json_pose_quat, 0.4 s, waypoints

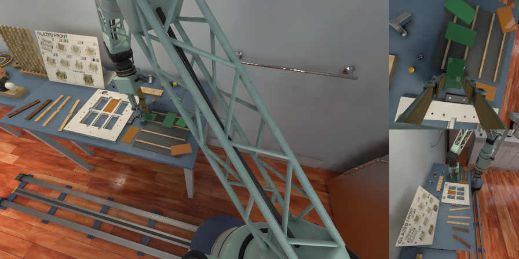R 544 648 894, -17 -13 -98, -98 -9 18, 58. Base. Camera 49 227 1581, 55 13 -82, 24 -97 0
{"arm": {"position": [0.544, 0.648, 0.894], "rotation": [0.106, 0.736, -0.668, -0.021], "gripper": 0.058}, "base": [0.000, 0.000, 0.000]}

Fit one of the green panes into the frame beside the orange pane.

{"arm": {"position": [0.544, 0.648, 0.900], "rotation": [0.106, 0.739, -0.665, -0.020], "gripper": 0.048}}
